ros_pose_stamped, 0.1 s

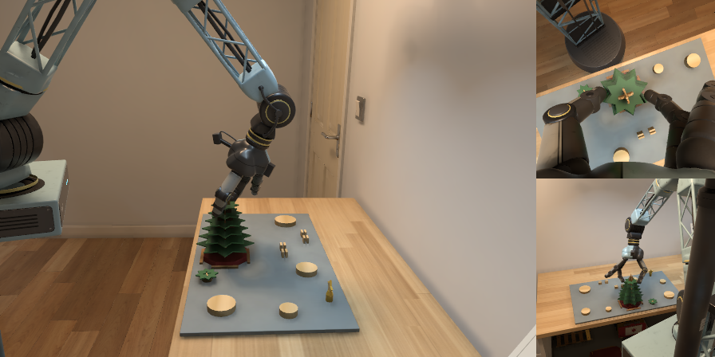R 547 -69 164, -33 30 -90, 65 76 1, 64, tips 0 -45 176, 30 124 158, 0 43 178, -30 121 160. Camera 265 -1040 529, 36 89 -29, 93 -37 3
pose: {position: {x: 0.5470, y: -0.0689, z: 0.1641}, orientation: {x: -0.336, y: -0.914, z: -0.084, w: 0.210}}
gripper: {position: 0.0641}
thumb: {thumb_x: 0.0000, thumb_y: -0.0448, thumb_z: 0.1758}
index: {index_x: 0.0303, index_y: 0.1236, index_z: 0.1581}
middle: {middle_x: 0.0000, middle_y: 0.0426, middle_z: 0.1781}
ring: {ring_x: -0.0303, ring_y: 0.1210, ring_z: 0.1603}

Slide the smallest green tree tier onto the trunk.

pose: {position: {x: 0.5470, y: -0.0689, z: 0.1671}, orientation: {x: -0.336, y: -0.914, z: -0.084, w: 0.210}}
gripper: {position: 0.0645}
thumb: {thumb_x: 0.0000, thumb_y: -0.0454, thumb_z: 0.1758}
index: {index_x: 0.0303, index_y: 0.1251, index_z: 0.1565}
middle: {middle_x: 0.0000, middle_y: 0.0430, middle_z: 0.1782}
ring: {ring_x: -0.0303, ring_y: 0.1244, ring_z: 0.1573}
